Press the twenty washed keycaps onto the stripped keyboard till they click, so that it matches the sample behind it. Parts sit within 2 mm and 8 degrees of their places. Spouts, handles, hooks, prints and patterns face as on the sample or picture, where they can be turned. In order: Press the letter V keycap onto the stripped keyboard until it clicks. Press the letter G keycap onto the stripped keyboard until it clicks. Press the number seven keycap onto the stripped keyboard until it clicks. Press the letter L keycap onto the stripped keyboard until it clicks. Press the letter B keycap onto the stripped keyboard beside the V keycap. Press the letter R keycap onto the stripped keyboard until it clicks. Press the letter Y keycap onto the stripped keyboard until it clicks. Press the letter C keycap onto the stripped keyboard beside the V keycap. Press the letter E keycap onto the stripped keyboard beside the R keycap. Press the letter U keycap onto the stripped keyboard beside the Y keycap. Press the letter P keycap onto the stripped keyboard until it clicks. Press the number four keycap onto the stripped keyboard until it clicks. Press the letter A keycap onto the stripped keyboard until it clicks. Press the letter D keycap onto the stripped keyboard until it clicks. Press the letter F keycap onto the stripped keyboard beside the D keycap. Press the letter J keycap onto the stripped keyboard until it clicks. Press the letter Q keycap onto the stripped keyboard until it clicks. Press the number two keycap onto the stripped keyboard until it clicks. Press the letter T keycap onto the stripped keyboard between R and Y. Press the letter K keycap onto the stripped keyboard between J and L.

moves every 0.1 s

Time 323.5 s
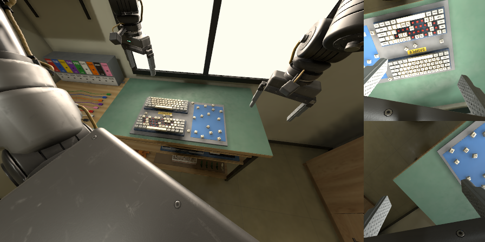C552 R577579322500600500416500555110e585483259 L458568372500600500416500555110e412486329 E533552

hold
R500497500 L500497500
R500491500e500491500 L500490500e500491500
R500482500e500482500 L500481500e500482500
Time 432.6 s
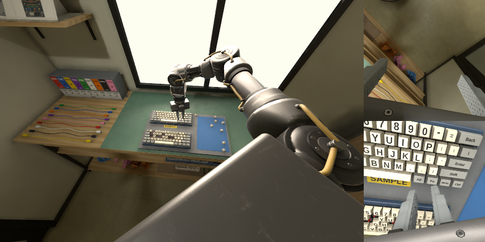C550 R500651382504599486595501532022e543553364 L354568250500600500416500446110e373487190 E467550

R557504537500481499500
R554505535500482500500
R549505532501484500500
R535506523501488500500
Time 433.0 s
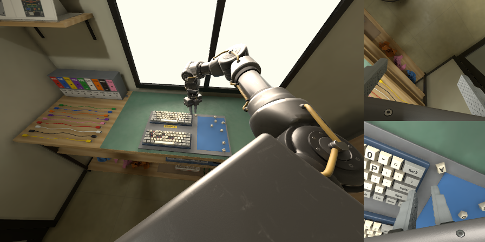C550 R519653394507599487586501552022e551553364 L354568249500600500416500446110e373487190 E467550

R521508514500492500500e503509499
R509514506
R502519502
R500519500
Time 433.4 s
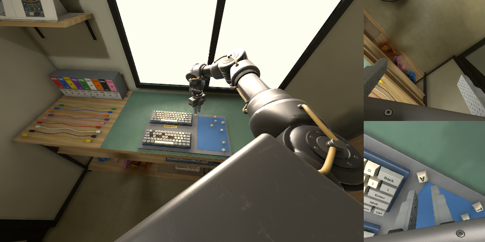C550 R527658400509599487580501560022e550557364 L354568250500600500416500446110e373487190 E467550

R500514499
R501508499
R500503500
hold
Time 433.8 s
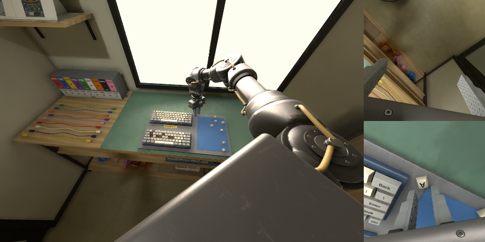C550 R527662400509599487580501560022e549560363 L354568250500600500416500446110e373487190 E467550

hold
hold
R500505500
R500509500501501500500
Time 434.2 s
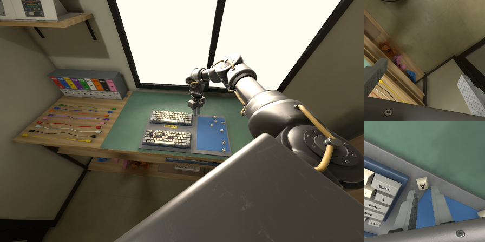C550 R527662400509599488580500560022e549560363 L354568250500600500416500446110e373487190 E467550

R500508500
R499504500500501500487
hold
hold
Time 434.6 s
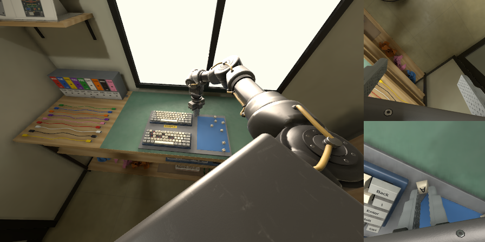C550 R527664400509599488581500559014e548562363 L354568250500600500416500446110e373487190 E467550

hold
R500498500
R500492500500499500500
R500484500500499500490
R500474500500499500500
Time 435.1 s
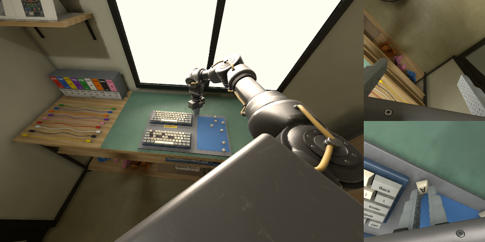C550 R527663400509599488581500559013e549560363 L354568249500600500416500446110e373487190 E467550

R499470499500498500500
R492475494500491500500
R482485488500483500500
R468492480500470499500
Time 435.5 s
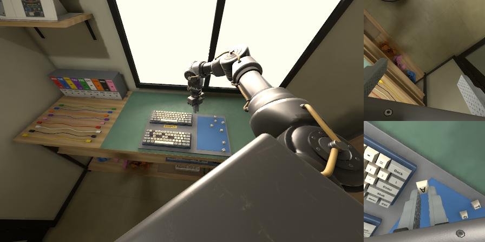C550 R524652398510599489573500568013e551553364 L354568250500600500416500446110e373487190 E467550

R458495474500460499500
R451495470500454500500
R450495468499453500500
R450495469499453500500
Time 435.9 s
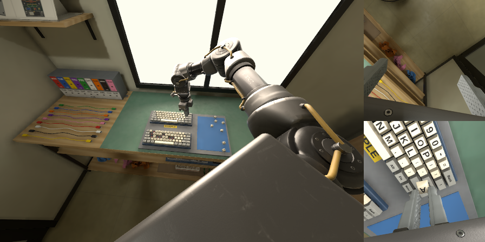C550 R507650387515599497524500597013e540547363 L354568250500600500416500446110e374487190 E467550

R449496469499453500500e465497494
R449498469500453501500e467499493
R448501469500453501500e463498490
R449503469500453500500e458496487
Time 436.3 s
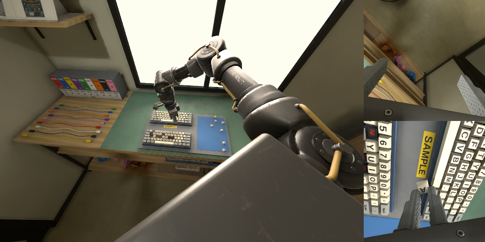C550 R489650376514599505468500595013e526546360 L354569249500600500416500446110e373487190 E467550

R448504469500452500500
R447503468500451500500
R449505468500453500500
R452505470500457500500
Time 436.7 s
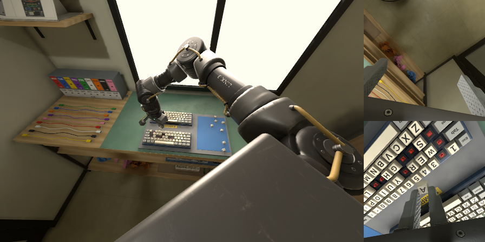C550 R466651362508599513413500549013e509544353 L354568250500600500416500446110e374487190 E467550

R457506474500461501500
R471508482500473501500
R484510490500485500500
R494509496499494500500
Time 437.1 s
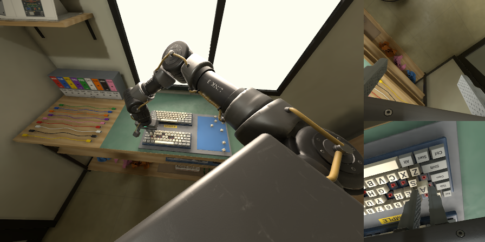C550 R453654355502599515401500512013e499546348 L354568250500600500416500446110e374487190 E467550

R498507500
hold
hold
hold
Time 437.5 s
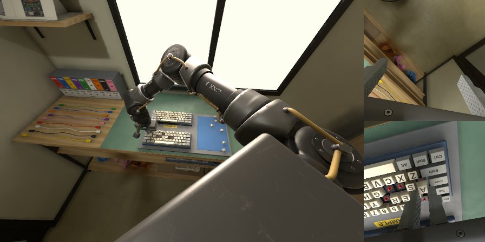C550 R452656354502599514400500510013e498547347 L354568250500600500416500446110e373487190 E467550

R501503499501500501500
R501505499
R501506499500500501500
R500504500
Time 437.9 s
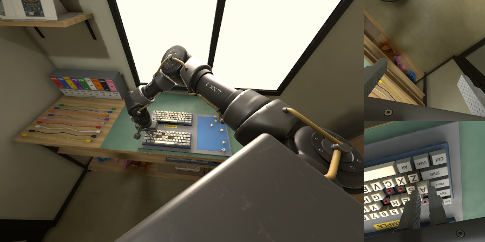C550 R453657354501599515400499510013e499548347 L354568250500600500416500446110e373487190 E467550

R500503501
R500502500500500500510
R500500500500500500505
hold
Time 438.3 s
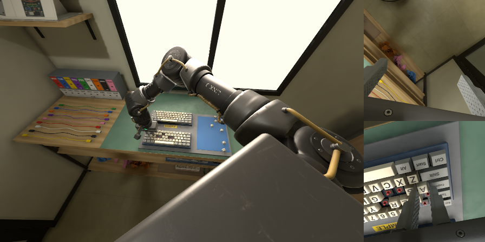C550 R452658354500599515400499510023e499549347 L354568250500600500416500446110e373487190 E467550

hold
hold
R501498501
R500497501500500499482
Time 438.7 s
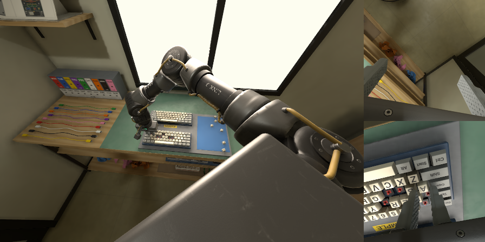C550 R453658354501599515400499510011e499549348 L354568250500600500416500446110e373487190 E467550

R500497501
hold
hold
R500501500
R500505500
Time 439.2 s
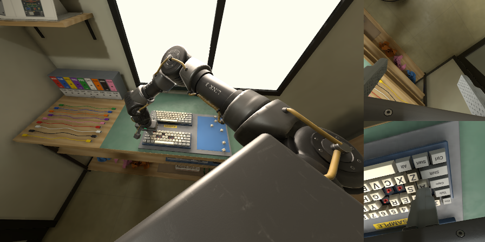C550 R453657355501599515400500510000e498548347 L354568250500600500416500446110e374487190 E467550

R500510500
R500513500
R500515500
R501516500
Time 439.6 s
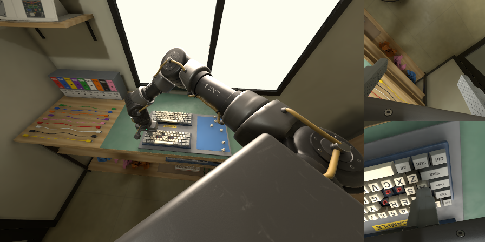C550 R452659355501599515401500510000e497550348 L354568250500600501416500446110e373487191 E467550

hold
hold
R501509500
R501503500500500499522
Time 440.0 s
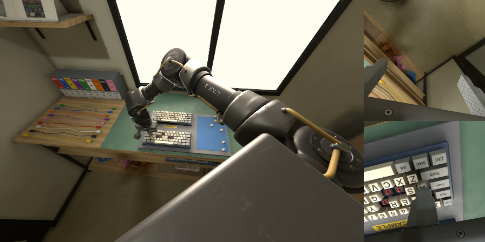C550 R452658356501599515400499510000e498550348 L354568250500600501416500446110e373487191 E467550

R502496500
R505489501500502500500
R518484504500508500500
R535484507500515500500
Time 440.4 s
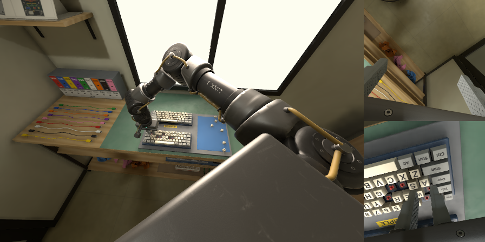C550 R455655355502599515401500514022e501546348 L354568250500600500416500446110e374487190 E467550

R553489511500523500500e545496525
R565492515500528501500e560501529
R571495516499530500500e568509528
R572494516500531500500e568507522
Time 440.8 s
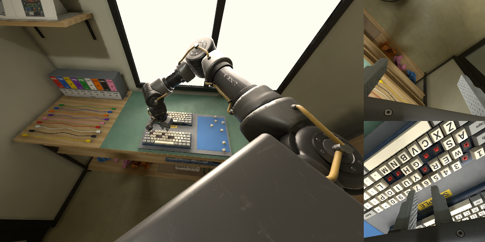C550 R478651360506599513411500546022e521546359 L354568249500600500416500446110e373487190 E467550

R573494516500532499500
R573497515500531500500
R571500515500531500500
R571502515500531500500
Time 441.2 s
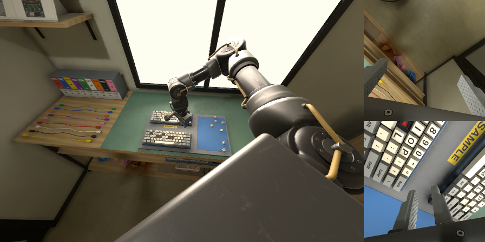C550 R506650366511599510439499579022e548547364 L354569250500600500416500446110e373487190 E467550

R572505515500531499500
R571506515499531499500
R571509514500531500500e559505489
R568512514500530500500
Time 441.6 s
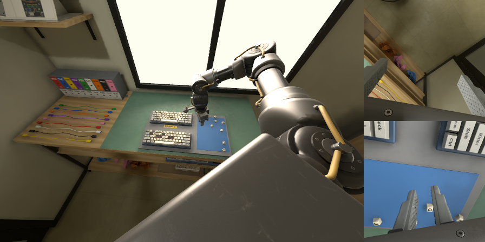C550 R535653372514599503478500597022e573549361 L354569249500600500416500446110e373487190 E467550

R557516512500525500500e545515487
R545519510500520500500e534518488
R527518506500512500500
R511514503
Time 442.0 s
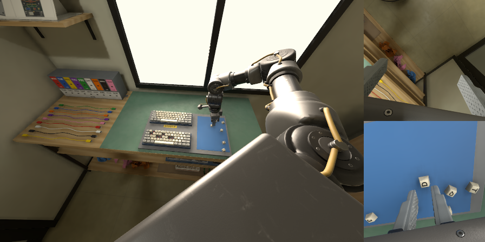C550 R552658376515599499504500600022e587554357 L354568249500600500416500446110e373487190 E467550

R502508500
hold
hold
hold
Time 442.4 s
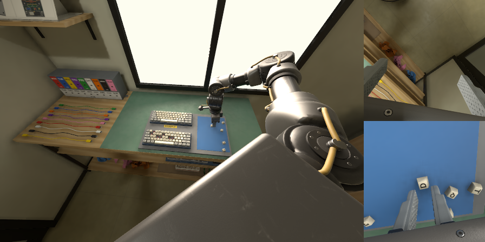C550 R554661376515599499506500600022e588556357 L354568250500600500416500446110e374487190 E467550

hold
R500505500500501500500
R500509500
R500508500
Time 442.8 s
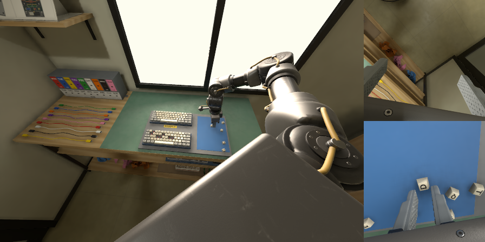C550 R554662376515599499507500600022e587556357 L354568250500600500416500446110e373487190 E467550

R500504500500501500487
hold
hold
hold
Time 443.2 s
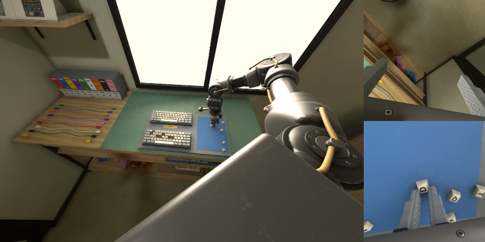C550 R554664376515599499508500600014e587557357 L354568250500600500416500446110e373487190 E467550

R499498500
R499492500
R496484499500502500490
R488476496500512500500
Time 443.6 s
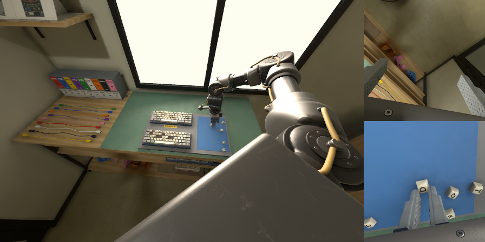C550 R553660376514599498510500599013e587556357 L354568249500600500416500446110e373487190 E467550

R476471492500523500500
R462475489500536499500
R453483486500545499500
R448491485500550499500e467501509
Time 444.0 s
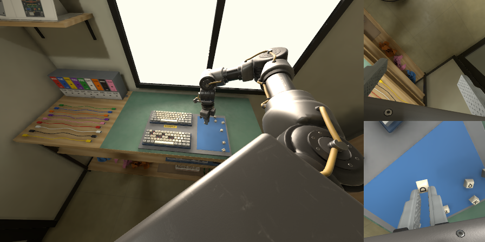C550 R538651371513599492557499582013e580553360 L354568250500600500416500446110e373487190 E467550

R448494485500551500500e467497509
R448495485500551501500e469497508
R448496485500552501500e472502507
R448497485500551501500
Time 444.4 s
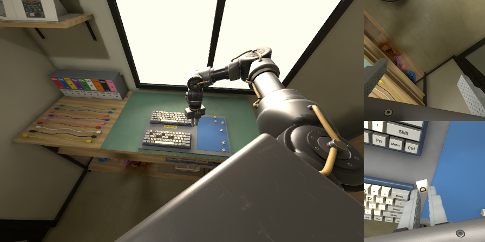C550 R517650366504599486596500527013e568553363 L354569250500600500416500446110e373487190 E467550

R448499486500551500500
R446499486500551500500
R447501487500551500500
R447502487500551501500
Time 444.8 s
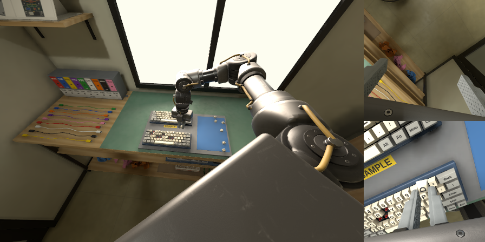C550 R497649360495599487592500460013e558558363 L354568250500600500416500446110e373487190 E467550

R448503487500551501500e469513500
R448505487500551501500e467514498
R449505488500551500500e463515496
R449505489500551500500e460515494
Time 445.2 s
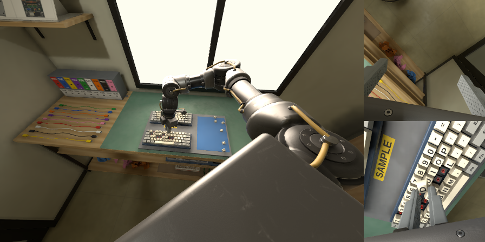C550 R476652355487599493545500411013e545564363 L354569250500600500416500446110e373487190 E467550

R451507489500549500500e457515492
R458508490500541501500e462514491
R468510492500532501500e469513491
R481509495500520501500
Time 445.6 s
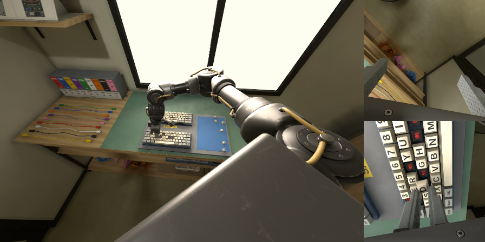C550 R461655352485599501494500400013e530569360 L354569250500600500416500446110e373487190 E467550

R493507498500509500500
hold
hold
R500500500
hold
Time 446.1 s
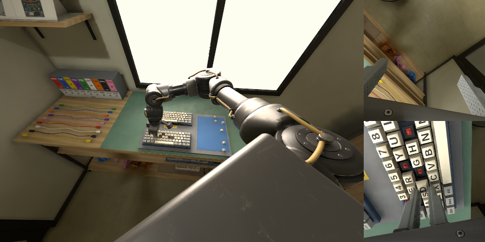C550 R460656351485599501490500400013e527571359 L354568250500600500416500446110e373487190 E467550

hold
R500502500
R499504500500500499500
R499505500
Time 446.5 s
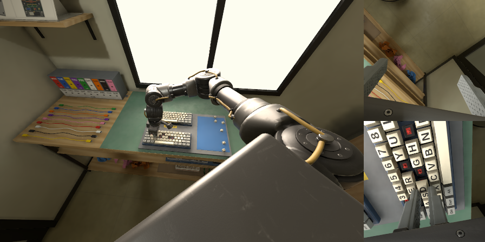C550 R460657352485599501490500400013e527571358 L354568250500600500416500446110e373487190 E467550

R500504500
R501503500
R501502500499500500510
R500501500499500500505
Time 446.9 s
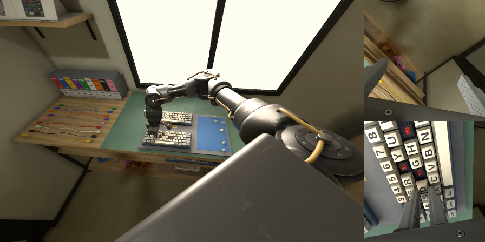C550 R460658351486599501490500400013e526572358 L354568250500600500416500446110e373487190 E467550

R500500500500500500500
hold
hold
hold
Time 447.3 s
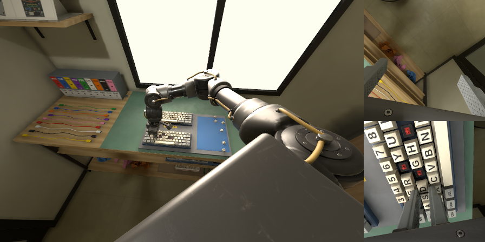C550 R459658351486599501490500400018e526572358 L354568250500600500416500446110e373487190 E467550

hold
R501498500
R501496500500500501482
hold
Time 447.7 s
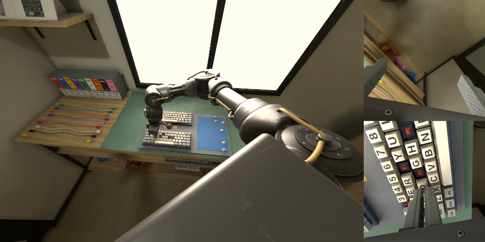C550 R460658351486599501490500400004e527572358 L354568250500600500416500446110e373487190 E467550

hold
hold
R500501500
R500505500
R500510500
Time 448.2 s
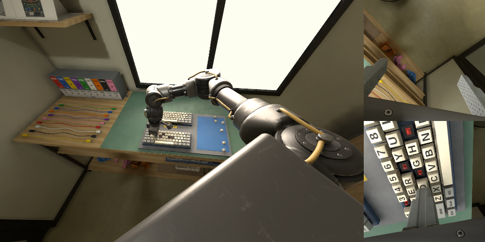C550 R460658352485599501490500400000e527572358 L354568250500600500416500446110e373487190 E467550

R500513500
R500515500
R500515500500500500500
hold
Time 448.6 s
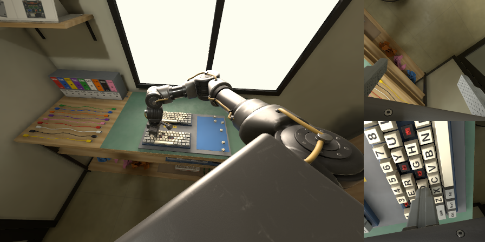C550 R459659353485599502490501400000e526573359 L354568250500600501416500446110e373487191 E467550

hold
hold
hold
R501509500
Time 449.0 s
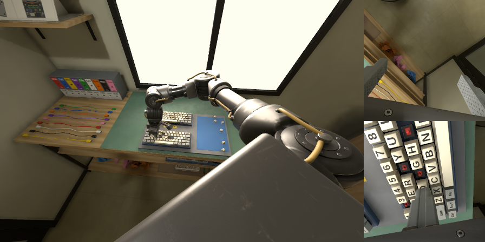C550 R459659353485599502490501400000e526573359 L354568250500600501416500446110e373487191 E467550

R501502500499500500522
R502495500
R505488499
R518483496500498501500
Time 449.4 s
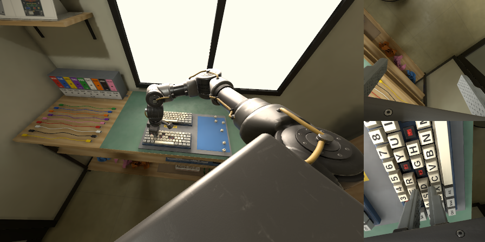C550 R461656351485599501490500400020e528571358 L354568249500600500416500446110e374487190 E467550

R534484492501495500500e530482510
R552489489500493500500e546480512
R563492487500491500500e557484510
R570495485499491500500e564493505
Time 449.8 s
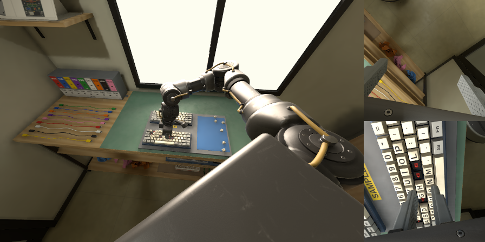C550 R481651347485599500500501400022e544565363 L354568249500600500416500446110e374487190 E467550

R572495485500491500500e568493501
R573496484500490500500e568495495
R572497484500490499500
R572499484499490499500
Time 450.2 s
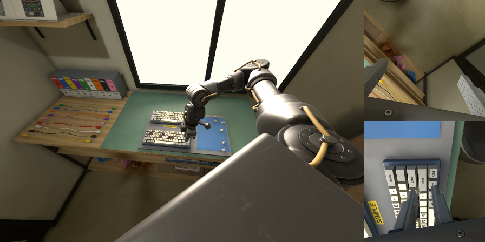C550 R509650341485599499513501401022e570563361 L354568250500600500416500446110e373487190 E467550

R572502485499491499500
R571505485499491500500
R571506485500490500500
R571509485500490500500
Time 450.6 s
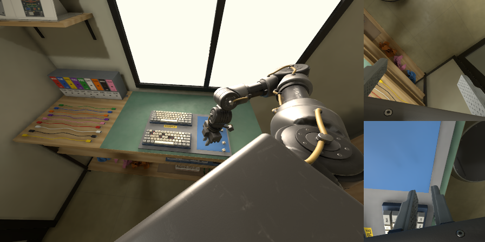C550 R537652335485599496526500403022e599563350 L354568249500600500416500446110e373487190 E467550

R569512485500491500500
R558517487500492500500
R546520490500494499500
R526519495500496499500
